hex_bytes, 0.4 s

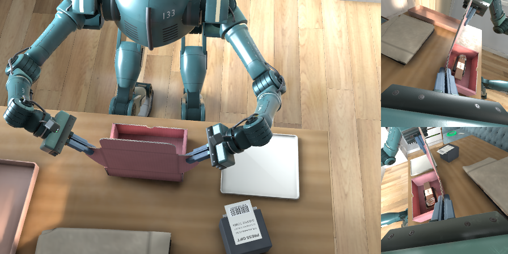R -271 1136 494, 79 57 -24, -28 -2 -96, 3. L 9 1137 470, -81 58 -11, -13 1 99, 3. Base. Camera 1315, 1 90 45, 100 -1 0

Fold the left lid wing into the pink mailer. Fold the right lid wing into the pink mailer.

8177768005187F19FFF6180688E80BAE8805608F4F800800800
